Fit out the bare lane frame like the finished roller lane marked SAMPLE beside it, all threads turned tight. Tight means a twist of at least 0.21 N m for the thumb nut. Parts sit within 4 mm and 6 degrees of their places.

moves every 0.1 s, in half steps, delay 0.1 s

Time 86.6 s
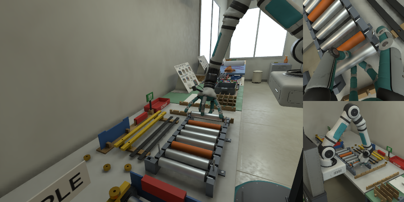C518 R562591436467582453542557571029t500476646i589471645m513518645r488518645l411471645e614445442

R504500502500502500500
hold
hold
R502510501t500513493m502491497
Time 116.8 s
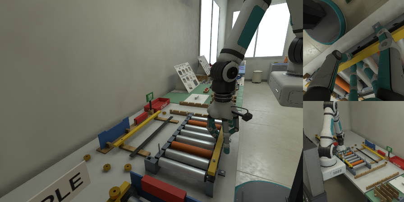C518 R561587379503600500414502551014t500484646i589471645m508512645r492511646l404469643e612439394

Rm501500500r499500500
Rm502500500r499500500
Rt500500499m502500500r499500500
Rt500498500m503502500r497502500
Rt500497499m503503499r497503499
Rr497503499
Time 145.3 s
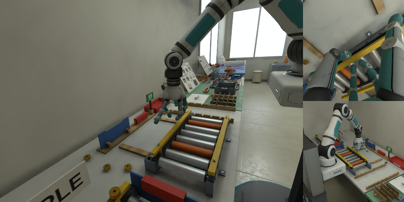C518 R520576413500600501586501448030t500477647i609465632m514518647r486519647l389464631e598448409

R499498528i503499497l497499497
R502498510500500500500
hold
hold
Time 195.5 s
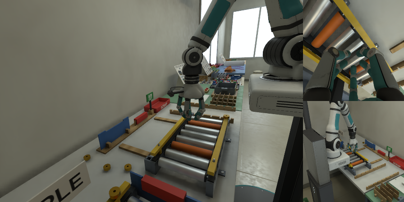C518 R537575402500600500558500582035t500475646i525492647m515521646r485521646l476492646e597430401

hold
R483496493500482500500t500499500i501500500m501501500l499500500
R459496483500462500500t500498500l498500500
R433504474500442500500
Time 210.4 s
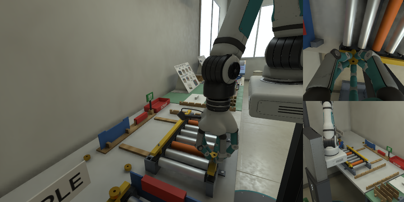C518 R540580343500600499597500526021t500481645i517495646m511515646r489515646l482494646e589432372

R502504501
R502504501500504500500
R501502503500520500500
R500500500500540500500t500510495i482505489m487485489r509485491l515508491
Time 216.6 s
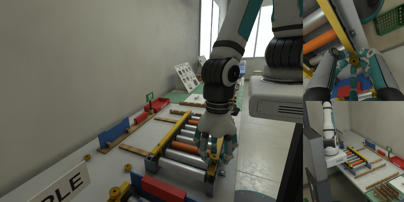C518 R540582344500600500475500403033t500476647i524492647m514520647r486520647l477492646e588433371

R500498500500392500500
R502498501500392500500
R502500501499392502500
R502500501499392502500
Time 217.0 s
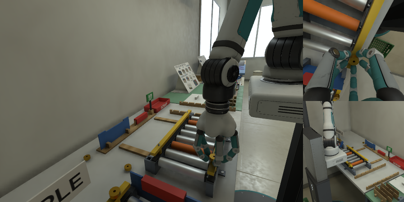C518 R540582343500600500552500414033t500476647i524492647m514520647r486520647l477492646e588433371

R502498501500394500500
R502498501500394500500
R502498501500392500500
R502500501499392502500
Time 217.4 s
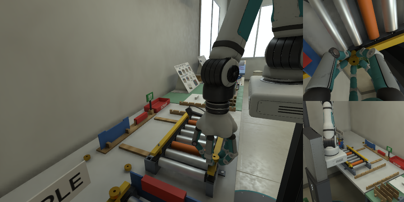C518 R540582343500600500597500476033t500476647i524492647m514520647r486520647l477492646e588433371

R502500501499412502500
R502498501500454500500
R502498501500486500500
hold
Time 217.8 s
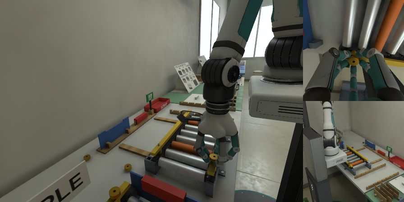C518 R540582343500600500597500526033t500476647i524492647m514520647r486520647l477492646e588433371

hold
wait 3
R503498503
hold
hold
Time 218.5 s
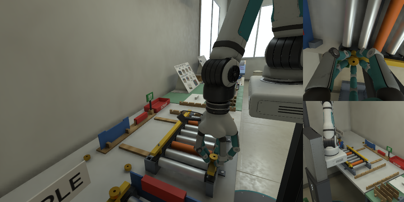C518 R540582343500600500597500526033t500476647i524492647m514520647r486520647l477492646e588433371

hold
R500498500t500504500i497501500m498497500r502498500l502501500
R501498498502502501500t500506500i495502500m497496500r503496500l504502500
R501498498502506501500m497496500r503496500
R502500501500516500500t500506500i495502500m497495500r503496500l504501500
R501500503500552500500t500506500i499500500m499499500r503496500l505501500
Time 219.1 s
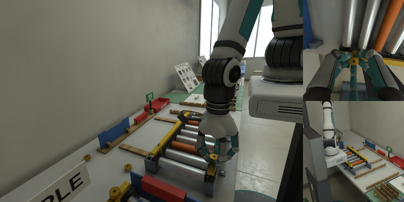C518 R540582343500600500597500524025t500481647i520493647m513517647r488517647l480494646e588433371

R501500503500588500500t500500499r500500499
R502500501500606500500t500505497i493503496m494493496r504493496l506502497
R502500501500610500500t500510494i485505492m489487492r508488492l512503493
R502498501500610500500t500515492i480507488m486483488r511483489l517505489
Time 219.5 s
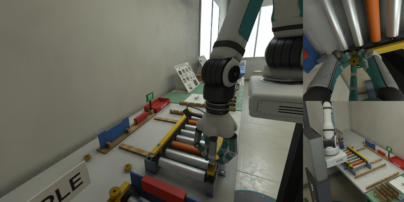C518 R540582343500600500595500470023t500482647i520493647m513516648r489517647l482494647e588433371

R502498501499610502500i481507489
R502498501499610502500r511485490l516506490
R502498501500608500500
R502498501500608500500i482506490m486485489
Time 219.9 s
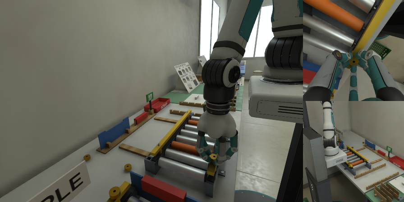C518 R540582343500600500545500410021t500483647i518494646m513515647r489515646l483494646e588433371

R502498501500610500500
R502498501499610502500
R502498501499610502500
R502498501500610500500
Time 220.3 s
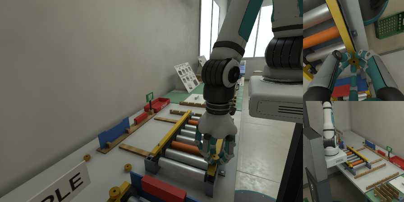C518 R540582344500600501467500406021t500483647i518494646m513515647r489515646l483494646e587433371

R502498501498610499500
R502498501500608500500
R502498501500608500500
R500498500499606502500
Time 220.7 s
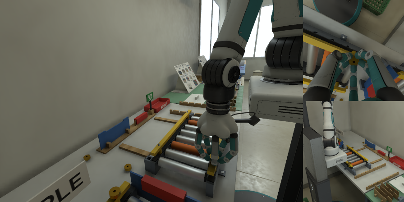C518 R540582344500600500409500458021t500483647i518494646m512515647r489515646l483494646e587433371

R500498500499606502500
R500498500500608500500
R500498500500608500500
R500498500500608500500i482505490m486486489
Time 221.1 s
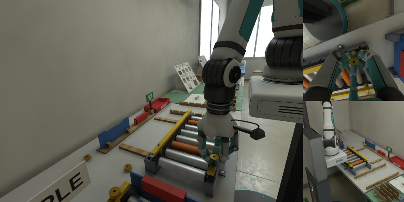C518 R541582343500600500406500535021t500483647i518494646m512515647r489515646l482494646e587433371

R500498500499610502500
R500498500499610502500
R500498500500610500500
R500498500500610500500
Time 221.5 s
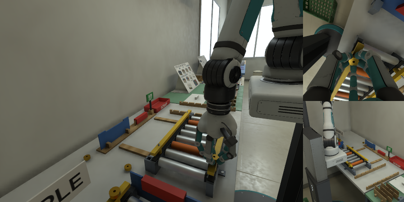C518 R540582343500600500460500592021t500483647i518494646m512515647r489515646l482494646e588433370

R499498502500610500500
R501498503499608502500
R502498501499608502500
R502498501500592500500
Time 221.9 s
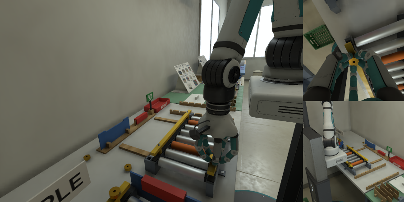C518 R540583343500600500538500593021t500483647i518494646m512515647r489515647l482494646e587434370

R502498501500552500500
hold
R502498501500502500500
hold
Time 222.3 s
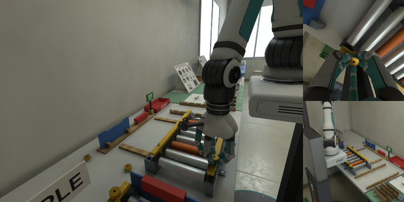C518 R540583343500600500573500568021t500483647i518494646m512515647r489515647l482494646e587434370

Rt500508496i489503495m491491494r507491494l510504494
Rt500501499i498501499m498498499r501498499l502501499
Rt500499500i501500500m500501500r500501500l499500500
R502498501500498500500
R502498501500494500500t500499500m500500499r500500499
R501498503500486500500i500500499m500500499r499500499l499500499
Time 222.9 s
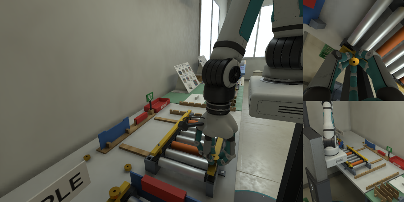C518 R540582343500600500572500569025t500481647i520494647m513517648r488517647l481494647e587434370

R501496503500466500500t500496499i503498499m502503499r497503499l496499499
R502496501500430500500t500494500i505498500m503504500r497505500l494498500
R504498502500404500500t500495500m502503500
R504498502500394500500i502499500m500501500r499501501l498499501
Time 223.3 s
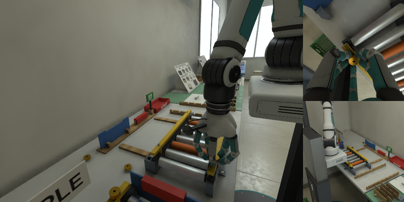C518 R540582343500600501542500591033t500476647i523492647m515520647r485520646l477493646e588433370

R502498501498392499500l501500500
R501498503498390499500i499500500l501500500
R501498503500390500500
R503498503500392500500
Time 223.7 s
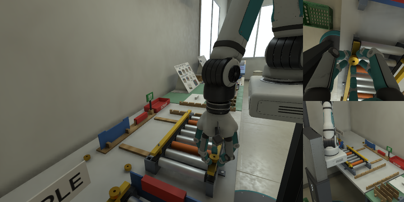C518 R540582343500600500465500594034t500475647i524492647m515520647r485520647l476492646e588433371

R504498502500392500500
R501498503500392500500
R501500503500390500500
R501500503500390500500
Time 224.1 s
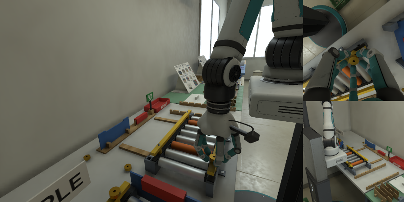C518 R540582343500600500409500540034t500475647i524492647m515520647r485520647l476492646e588433371

R502498501500392500500
R502498501500392500500
R501498503500392500500
R501500503500392500500
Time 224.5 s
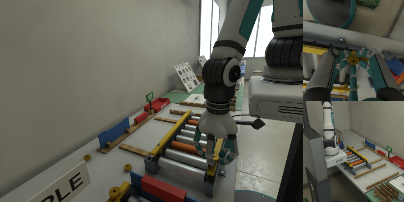C518 R540582343500600500407500462034t500475647i524492647m515520647r485520647l476492646e588433371

R499500502500392500500
R500498500500390500500
R500498500500390500500
R502498501500392500500
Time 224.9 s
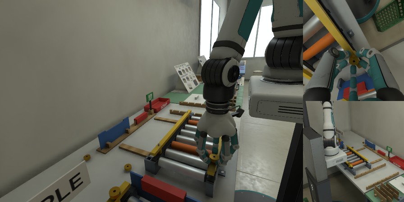C518 R540582343500600500463500407034t500475647i524492647m515520647r485520647l476492646e588433371

R502500501500392500500
R502498501500392500500
R500498500500392500500
R500498500499390502500
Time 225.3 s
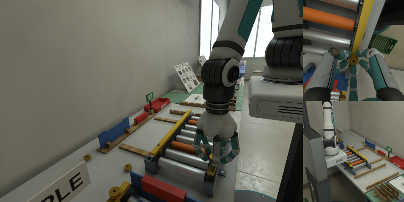C518 R540582343500600500540500408034t500475647i524492647m515520647r485520647l476492646e588433371

R502500501499390502500
R502500501500392500500
R502498501500392500500
R502498501500392500500
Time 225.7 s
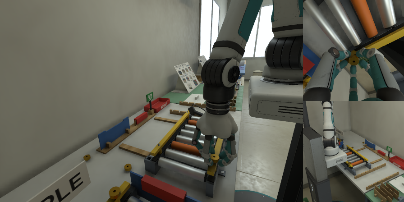C518 R540582343500600500594500465034t500475647i524492647m515520647r485520647l476492646e587433371

R502498501500392500500
R502500501500422500500
R502498501500466500500
hold
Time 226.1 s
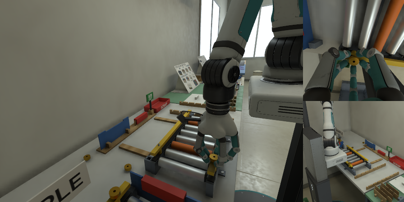C518 R540582343500600500596500528034t500475647i524492647m515520647r485520647l476492646e587434371

hold
Rt500501500i499501500m499499500r501499500
R501500503499502502500t500505500i496502500m497497500r503496500l503501500
R501500503499506502500t500505500i495502500m497496500r504495500l504501500
R502500501500518500500t500505500i495502500m497496500r504495500
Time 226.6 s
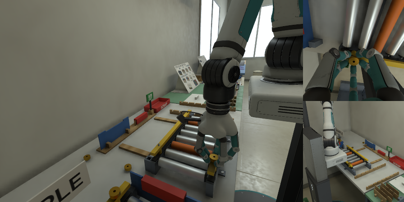C518 R540582343500600500596500528029t500478647i522493647m513519647r486518647l477492646e588433371

R502498501500552500500t500505500i495502500m497495500r501499499l504502500
R502498501500588500500t500505500i499500500m499499500l504502500
R501500503500606500500t500500499l504502500
R502500501500608500500t500503499i495502498m496496498r503496499l502500499
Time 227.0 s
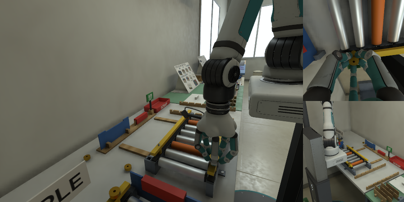C518 R540582343500600500598500482024t500482648i519493648m513516648r488517647l481494647e588433371

R502500501500608500500t500508496i488505494m491489494r507491495l509502495
R502500501499610502500t500513494i482507490m487484490r510486492l515504491
R502500501499610502500t500514492i480508488m486483488r511485490l517505490
R502498501498610499500
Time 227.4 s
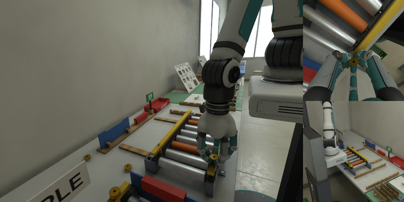C518 R540583343499600500556501417021t500483647i518493647m513515647r489515646l482494646e587433371

R502498501498610499500
R502498501500610500500
R502498501500608500500m486484488
R500498500500608500500
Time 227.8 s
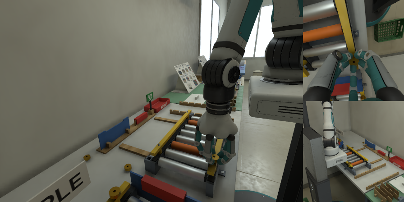C518 R540583344500600500479500402021t500483647i517493647m512515647r488515646l482494646e587433371

R500498500500610500500
R500498500499610502500
R500498500499610502500
R500498500500608500500
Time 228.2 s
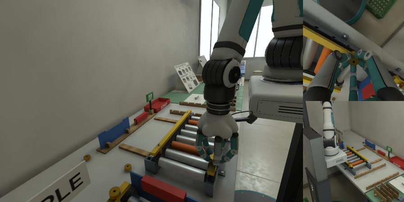C518 R540583343500600500415500447021t500483647i517493647m512515647r488515646l482494646e587433371

R500498500500606500500
R500498500499606502500
R500498500499608502500i482509489r512486490l517504490
R499498502498608499500
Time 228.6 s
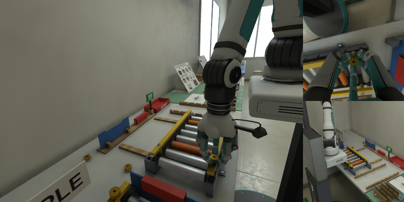C518 R541583343499600500403499523021t500483646i517493647m512515647r488515646l482494646e588433370

R499498502498608499500
R499498502500610500500
R501498503500610500500
R501498503500610500500
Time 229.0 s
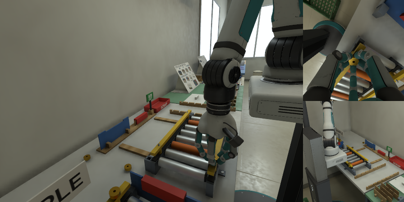C518 R540583343500600500449500586021t500483646i518493647m512515647r488515646l482494646e587434370

R501498503500610500500
R501498503500608500500
R501498503500608500500
R501498503500610500500
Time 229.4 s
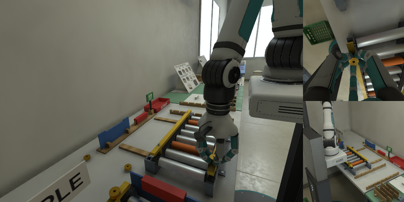C518 R540583343500600500526500597021t500483646i518493647m512515647r488515646l482494646e587434370

R502498501500594500500r513487490l517505490
R502498501500552500500
hold
Rt500510495i486507492m489487491r510490493l513504493
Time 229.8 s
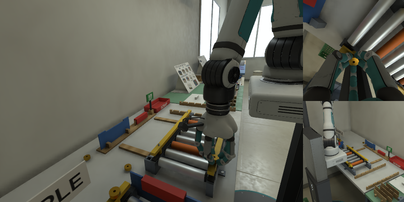C518 R540583343500600500571500570021t500483646i518494647m512515647r489515646l482494646e587434370

Rt500509496i487507493m490488492r509491494l512504494
Rt500506497i492504496m494493495r506495496l507502496
Rt500501499i498501499m499499499r501499499l502500499
Rt500500499i500500499m500500499r500500499l500499500
Rt500499500m500500499r500500499
R501498503500494500500i500500499m500500499r500501500l499500500
R501498503500484500500t500499500i501500500m500501500r500501500
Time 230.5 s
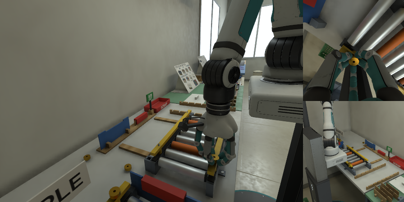C518 R540583343500600500571500571025t500481647i519493647m514516647r487517646l481493647e587434370

R502496501499466502500t500496499i504499500m502503500r498503500l496499499
R504496502499432502500t500493499i505499500m502504500r497505500l494498499
R504498502500404500500t500495500i504499500r497504500l495498500
R502498501500394500500i502500500r499501501l498499501
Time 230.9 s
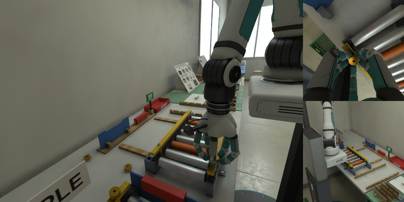C518 R540582343499600500540500591033t500476646i523492647m515519647r485520646l476492646e588433371

R502498501500392500500m500501500r500499501l501500501
R501498503500392500500r501499500
R501498503500392500500
R501498503500392500500
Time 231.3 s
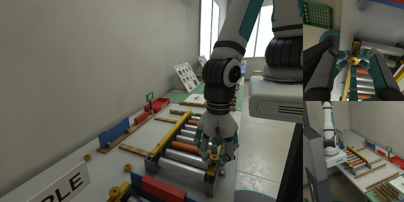C518 R540582343500600500463500593035t500475647i524492647m515520647r485520647l476492647e588433371

R501498503500392500500
R501500503500392500500
R502500501500392500500
R502498501500392500500
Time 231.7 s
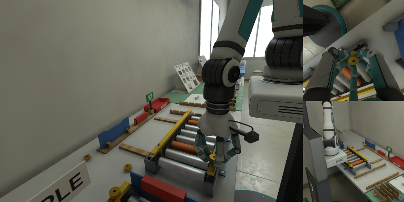C518 R540582343500600500408500539034t500475647i524492647m515521647r485520647l476492647e588433371

R501498503500392500500
R501498503500392500500
R501500503500392500500
R500498500499392502500
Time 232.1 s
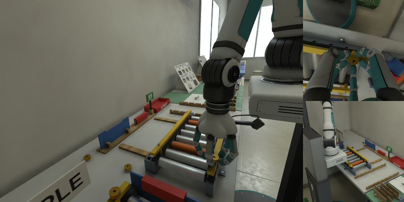C518 R540582344500600500408500462034t500475647i524492647m515521647r485520647l476492647e588433371

R500498500499392502500
R502498501502392501500
R501500503502392501500
R502500501500392500500
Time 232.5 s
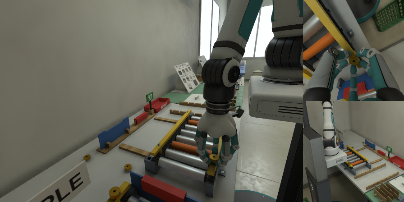C518 R540582343500600500463500407034t500475647i524492647m515521647r485520647l476492647e588433371

R502498501500392500500
R500498500500392500500
R500498500500392500500
R502500501500392500500
